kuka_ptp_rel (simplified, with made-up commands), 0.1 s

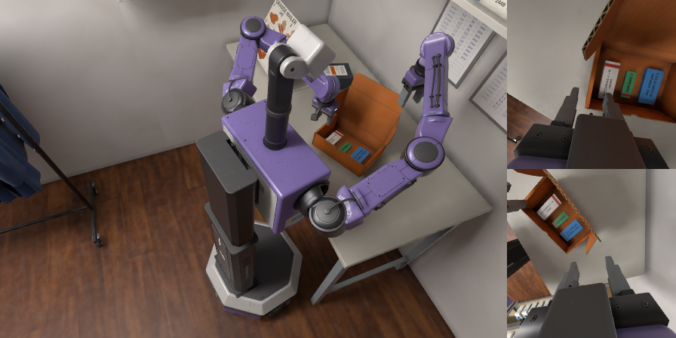R joints 111 10 98 55 -27 -140 26, 576 -50 341, 5 1 -100, 97 -24 5, 49. L joints 126 49 59 130 -64 -89 118, 428 166 139, 26 8 -96, 26 -97 -1, 45. Torso joints 700. Base. Camera -307 -458 1086, 30 48 -82, 86 -52 1

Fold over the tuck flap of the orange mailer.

R: PTP_REL {A1 -0.17, A2 -3.55, A3 1.58, A4 -3.98, A5 -2.52, A6 0.36, A7 -6.71}
L: PTP_REL {A1 -0.03, A2 -0.12, A3 -0.07, A4 -0.04, A5 -0.09, A6 0.09, A7 0.04}
